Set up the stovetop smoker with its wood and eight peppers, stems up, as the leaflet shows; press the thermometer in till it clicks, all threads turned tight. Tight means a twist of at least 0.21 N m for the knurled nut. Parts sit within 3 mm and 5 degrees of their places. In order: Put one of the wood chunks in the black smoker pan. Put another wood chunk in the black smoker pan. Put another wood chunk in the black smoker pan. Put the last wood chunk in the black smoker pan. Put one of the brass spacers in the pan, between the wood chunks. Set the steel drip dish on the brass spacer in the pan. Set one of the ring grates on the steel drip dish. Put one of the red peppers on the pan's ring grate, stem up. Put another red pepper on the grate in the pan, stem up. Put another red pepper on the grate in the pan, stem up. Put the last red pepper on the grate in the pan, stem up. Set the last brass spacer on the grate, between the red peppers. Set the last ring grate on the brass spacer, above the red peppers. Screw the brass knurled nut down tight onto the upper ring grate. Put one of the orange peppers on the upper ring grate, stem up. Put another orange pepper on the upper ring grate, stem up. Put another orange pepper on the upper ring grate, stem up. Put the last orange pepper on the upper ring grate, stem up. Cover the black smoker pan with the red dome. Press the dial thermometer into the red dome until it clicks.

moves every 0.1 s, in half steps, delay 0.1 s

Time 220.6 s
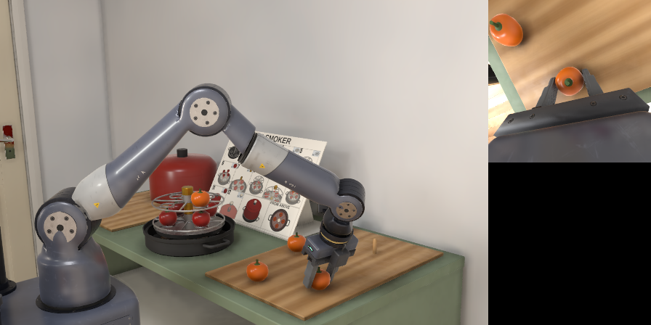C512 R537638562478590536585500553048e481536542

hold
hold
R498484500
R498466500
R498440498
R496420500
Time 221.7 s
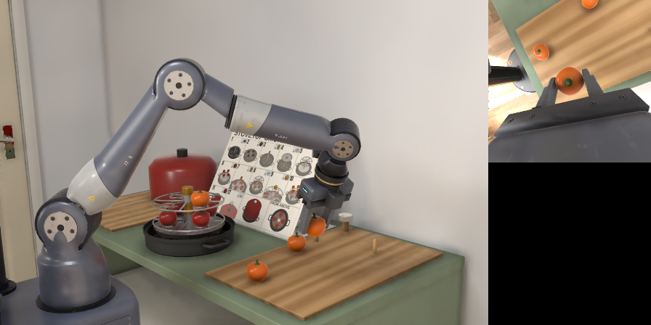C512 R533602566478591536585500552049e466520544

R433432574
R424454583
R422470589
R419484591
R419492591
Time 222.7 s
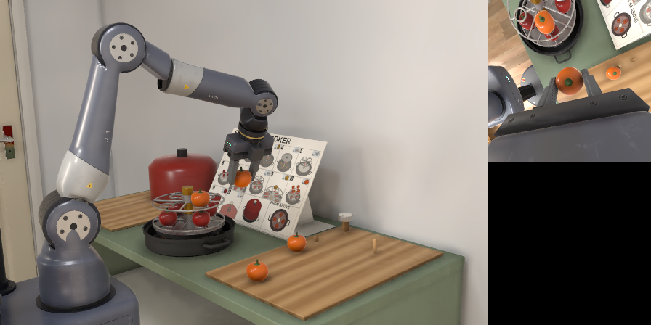C512 R489590617478591535585500553048e435504557

R417498593
R419498593
R421500591
R422500589
R422502589
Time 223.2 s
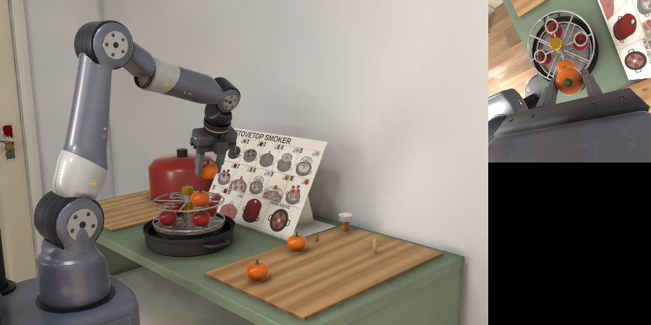C512 R467590642478591535585500553048e427504563

R426508586
R428514582
R433524578
R442536569
R459548549
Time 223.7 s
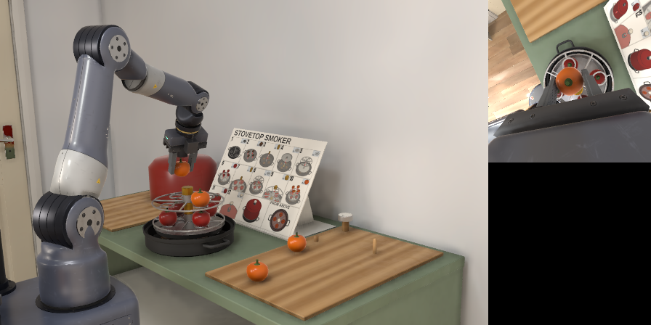C512 R450596661478591535585500553048e425506574

R477554528
R491548511502500500500
R498534502
R502516498
hold
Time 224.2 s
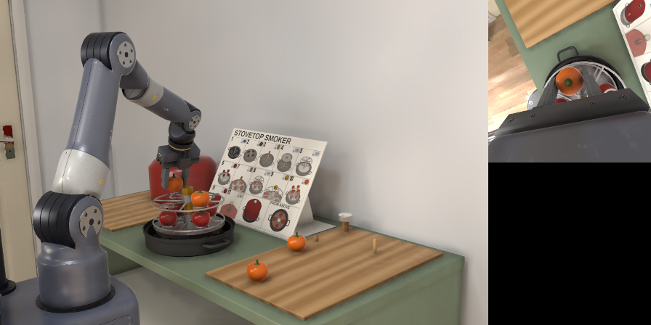C512 R447606665478591536585500553048e427509580

hold
hold
hold
hold
R500498496
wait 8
R504508498
R506516499
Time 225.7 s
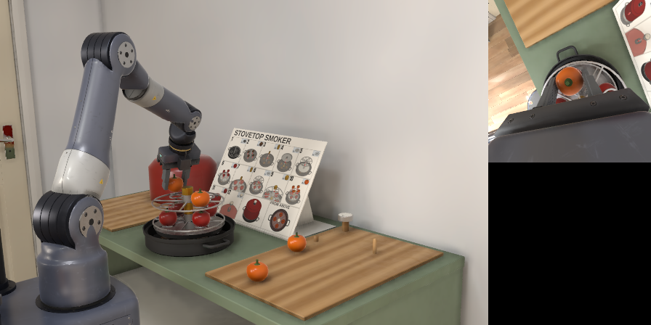C512 R447607665478591536585500553048e427509580

R504520498
R502516498
R500508498
hold
hold
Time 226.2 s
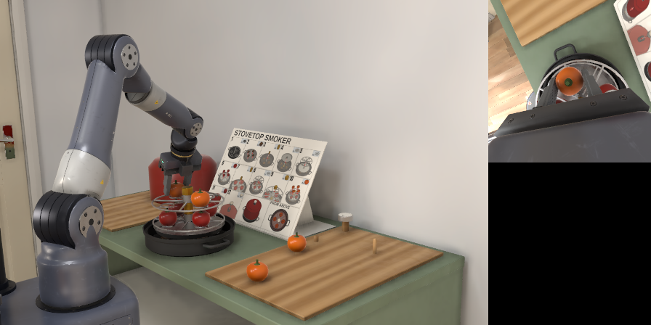C512 R448611665478591536585500553048e428510582

hold
hold
hold
R500498500
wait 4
R498500496
hold
R500498498
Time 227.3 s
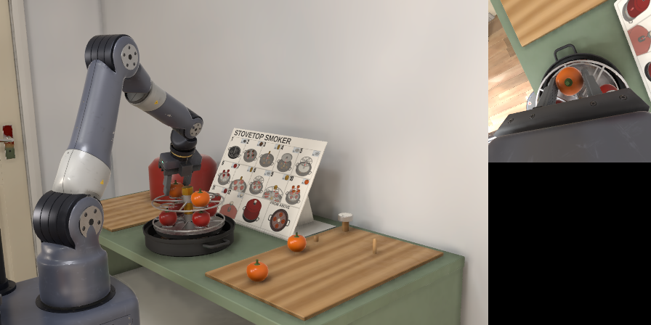C512 R448611665478591536585500553048e428510582

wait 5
R500498498500500500514
hold
hold
hold
hold
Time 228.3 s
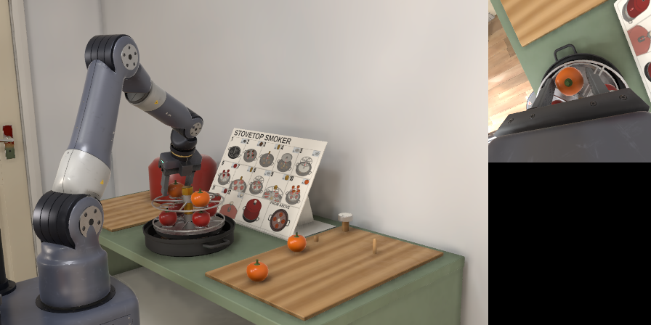C512 R448611665478591536585500553062e428510582

hold
R500484498
R502468496
R507452491500494500500
R516444479500486500500
R540448455498466498500
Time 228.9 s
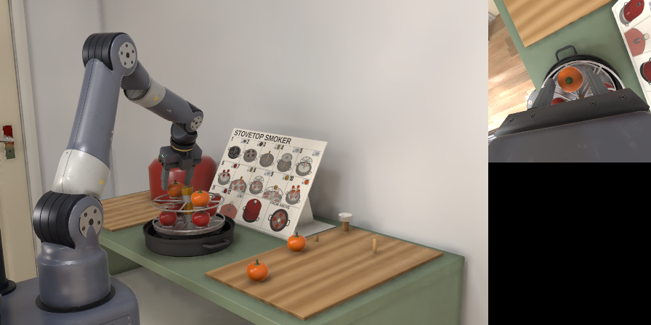C512 R449602663476591534582500557062e427508578

R562460433496446496506
R580476417496430496500
R587490409494424495500
R597496406495420493500
R598500415497420494500
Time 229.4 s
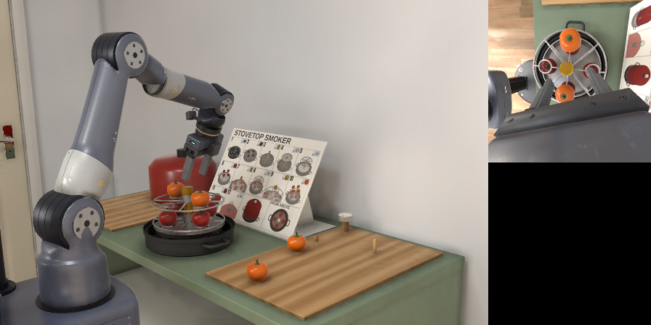C512 R468595645466593516541500591068e438511576

R608502421497416492500
R612502434499418492504
R618502444499418492500
R623502453501418492500
R622506463501420492500
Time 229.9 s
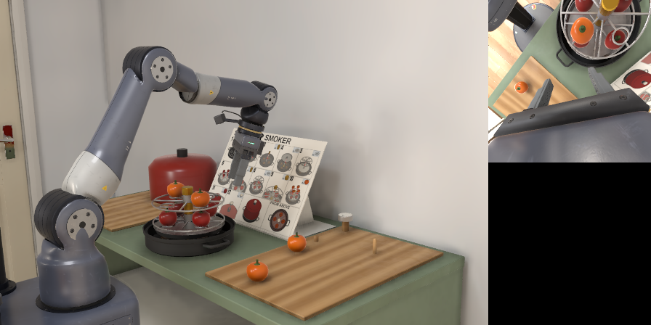C512 R498595627470595490466499594072e454521581

R617516470501424494500
R606536478503432494500
R590558480503444494500
R568576484502456496500
R547588490502470498500
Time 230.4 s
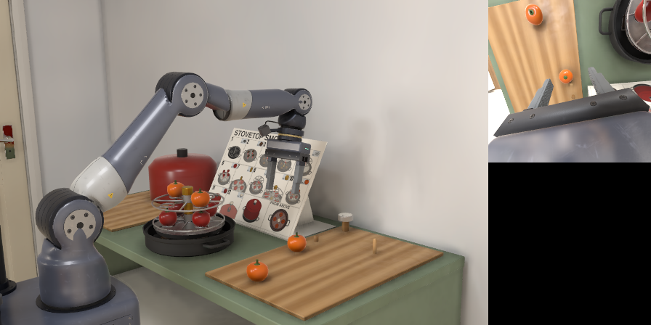C512 R526605620484596478418499557072e468535585

R529592495502482498500
R512584497500492498500
R504560498
R500542500500498498500
R498518500
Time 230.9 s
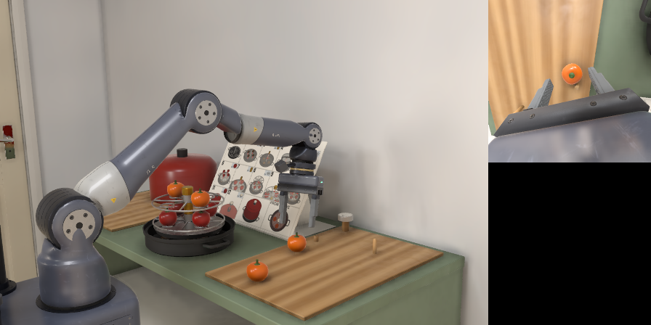C512 R531626619487596477412500547072e472543588

R498504500
hold
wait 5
R496498500
hold
hold
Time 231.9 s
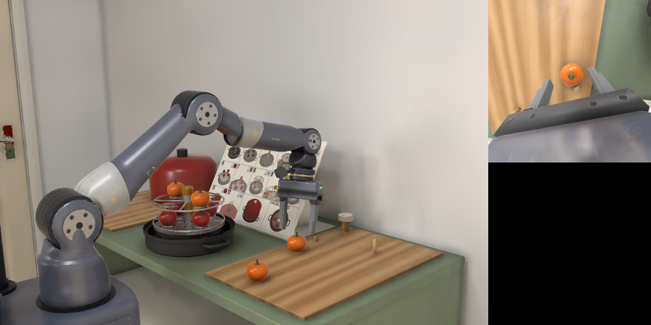C512 R531627620488597477412500547072e472543588

R500498498
R500500498
R496512498
R494526497
R494538497
R498540498
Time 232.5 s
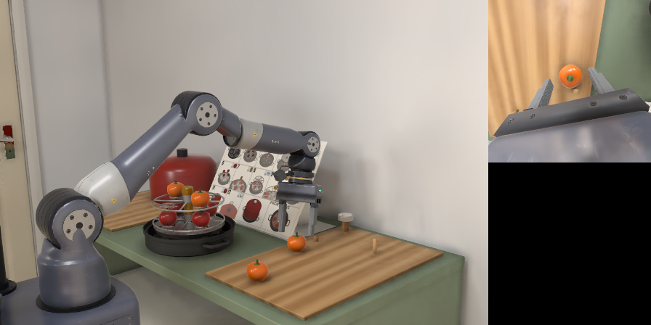C512 R530632619488597477412500547072e473544588

R498534500
R498522500
R498512498
hold
R500498498
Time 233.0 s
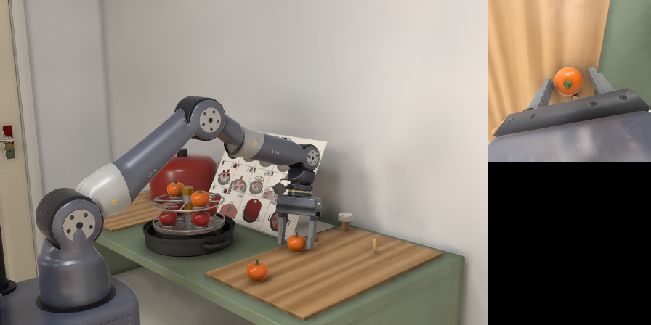C512 R530638619488597477412500547072e474546589

R500498500500500500473
hold
R498498498
hold
hold
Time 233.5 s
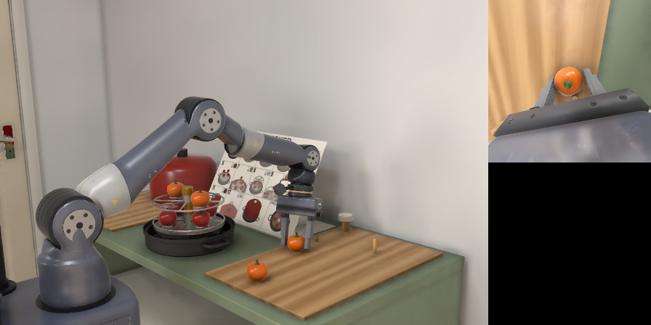C512 R530638620488597477412500547049e474546589

hold
hold
hold
R498484500
R496466502
R483444511
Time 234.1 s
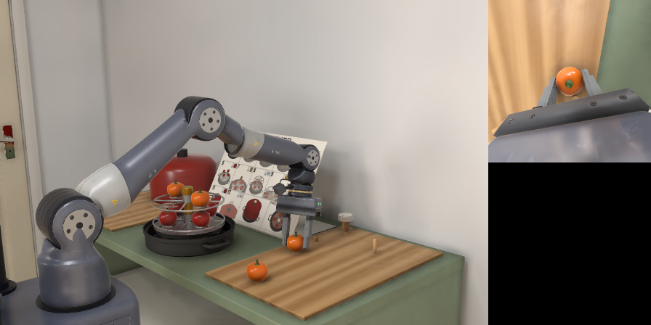C512 R530634620488597477412500547048e473545589

R464432521500498500500
R436430540500494500500
R415438555500492500500
R404442564500492500500
R404446564500492502500
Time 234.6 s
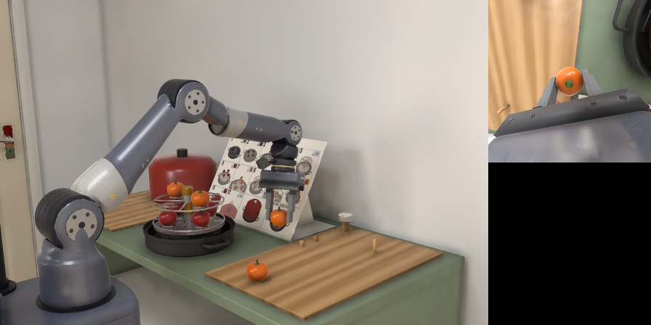C512 R512618632490597477409501542048e460532591

R400448565500492502500
R400450565500492502500
R398448565500492500500
R400450565502492500500
R406458560502492502500
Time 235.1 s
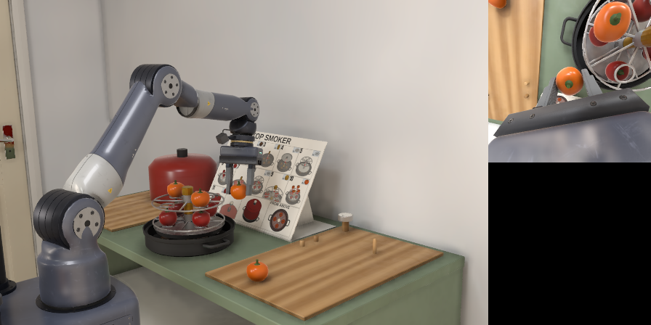C512 R488605648491597475407501536048e444526597

R415470555500494502500
R436494540500496500500
R460518524500496500500
R483530509
R496528502
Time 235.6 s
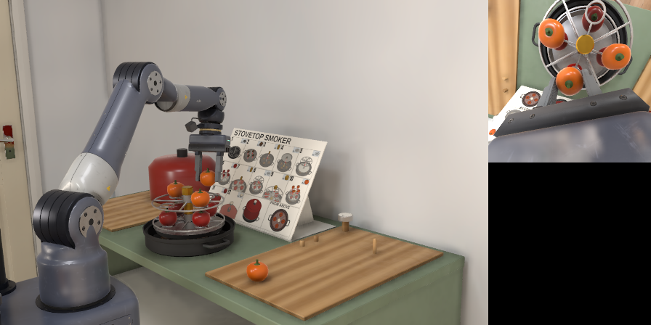C512 R471604660492596475405500531048e438527602

R500516498
hold
hold
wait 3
R502498496
hold
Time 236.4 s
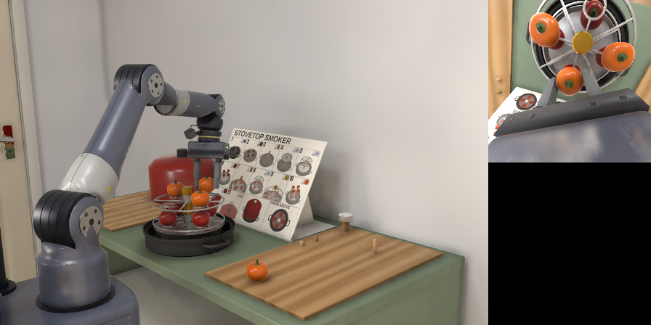C512 R471607660492597475405500531048e438527602

R500498496
hold
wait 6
R500506496
R502512496
R502516496
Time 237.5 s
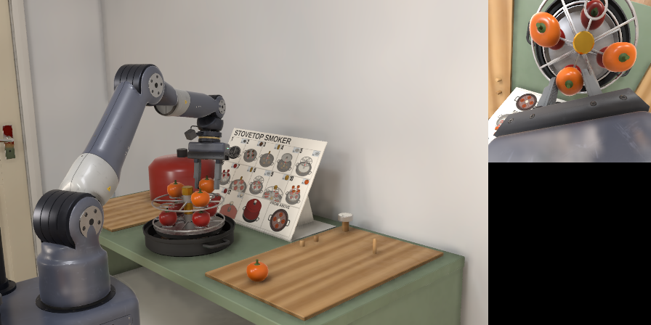C512 R471609660492597475405500531048e438528602

R500514496
hold
hold
R500498498
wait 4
R498498498
hold
hold
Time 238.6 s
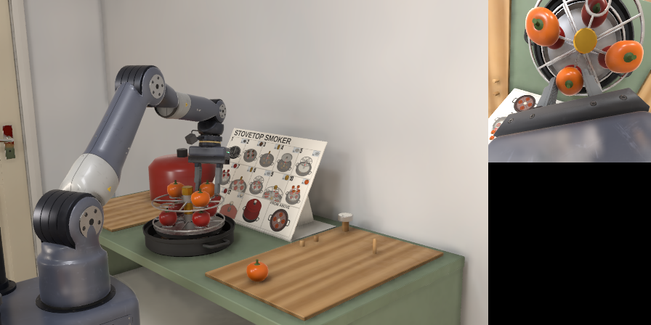C512 R471610660492596475405500531048e439528603

hold
R500498496502500500514
hold
hold
hold
hold
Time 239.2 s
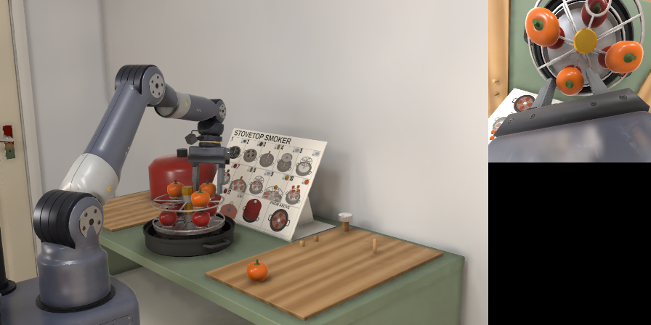C512 R471610659492597476405500531062e439528602

hold
R500482498
R500460498
R498430496
R498412496
R498424496
